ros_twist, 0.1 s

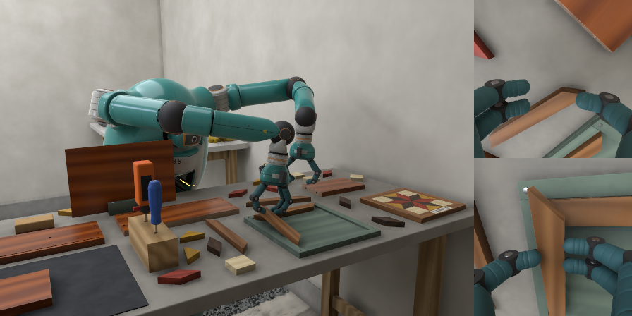R 565 -17 40, -4 -20 -98, 27 94 -20, 21, tips 0 -21 129, 12 18 131, -12 18 130. L 461 264 56, -5 -5 -100, 95 31 -6, 46, tips 0 32 130, 12 -31 131, -12 -31 131. Base. Camera 1265 -806 432, -71 67 -21, 69 72 -1

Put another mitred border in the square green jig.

right_twist: {linear: {x: 0.000, y: 0.000, z: 0.000}, angular: {x: 0.00, y: 0.00, z: 0.00}}
right_gripper: {position: 0.007}
right_thumb: {thumb_x: 0.000, thumb_y: -0.002, thumb_z: 0.011}
right_index: {index_x: 0.000, index_y: 0.000, index_z: 0.000}
right_middle: {middle_x: 0.000, middle_y: 0.000, middle_z: 0.000}
left_twist: {linear: {x: -0.149, y: 0.192, z: 0.010}, angular: {x: 0.04, y: -0.04, z: 0.82}}
left_gripper: {position: 0.046}
left_thumb: {thumb_x: 0.000, thumb_y: 0.000, thumb_z: 0.000}
left_index: {index_x: 0.000, index_y: 0.000, index_z: 0.000}
left_middle: {middle_x: 0.000, middle_y: 0.000, middle_z: 0.000}
cmd_vel: {linear: {x: 0.000, y: 0.000}, angular: {z: 0.00}}
